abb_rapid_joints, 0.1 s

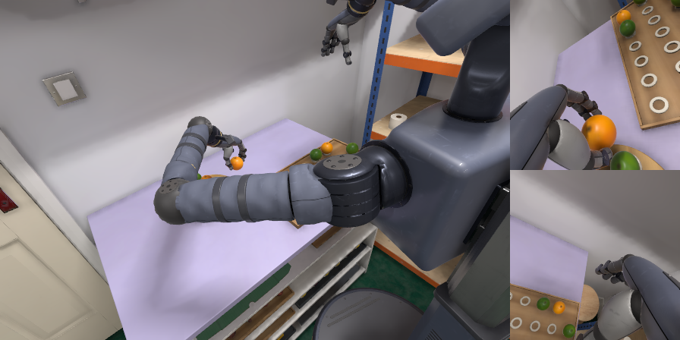R joints 118 27 -76 99 -96 101 -109, 500 -60 453, 0 0 -100, 100 0 0, 96, tips 15 -12 123, 21 106 124, 4 106 125, -13 107 122, -28 104 102. L joints 73 61 -75 87 105 -60 -40, 574 293 138, 1 -1 -100, -52 85 -1, 42, tips 15 -18 124, 24 -76 125, 7 -76 125, -10 -43 56, -22 -42 51. Torso joints 661. Base. Camera -197 464 706, 75 -23 -62, -38 -92 -11
T_ROB_R: MoveAbsJ [118.1,26.6,-75.7,98.9,-96.4,101.4,-109.3], vmax, fine, tool0;
T_ROB_R: g_MoveTo 96.0;
T_ROB_R: Set_thumb [14.9,-12.0,123.1];
T_ROB_R: Set_index [21.1,105.7,124.2];
T_ROB_R: Set_middle [3.9,106.3,125.3];
T_ROB_R: Set_ring [-12.6,106.7,121.6];
T_ROB_R: Set_little [-28.2,104.4,102.2];
T_ROB_L: MoveAbsJ [73.1,60.7,-74.5,86.8,104.6,-59.6,-39.8], vmax, fine, tool0;
T_ROB_L: g_MoveTo 42.2;
T_ROB_L: Set_thumb [15.2,-18.5,124.2];
T_ROB_L: Set_index [23.7,-75.9,125.1];
T_ROB_L: Set_middle [6.7,-75.6,125.0];
T_ROB_L: Set_ring [-9.9,-42.6,56.0];
T_ROB_L: Set_little [-22.1,-41.8,50.6];
Set_torso [660.8];
Set_base [0.0,0.0,0.0];

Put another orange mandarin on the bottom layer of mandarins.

T_ROB_R: MoveAbsJ [118.2,26.6,-75.6,98.8,-96.3,101.4,-109.4], vmax, fine, tool0;
T_ROB_L: MoveAbsJ [73.1,60.9,-73.3,76.3,110.7,-64.9,-53.0], vmax, fine, tool0;
T_ROB_L: g_MoveTo 27.6;
T_ROB_L: Set_thumb [16.2,-34.6,121.2];
T_ROB_L: Set_index [22.6,-67.0,123.4];
T_ROB_L: Set_middle [6.4,-67.8,122.8];
T_ROB_L: Set_ring [-9.9,-42.8,55.8];
T_ROB_L: Set_little [-21.8,-41.8,50.6];
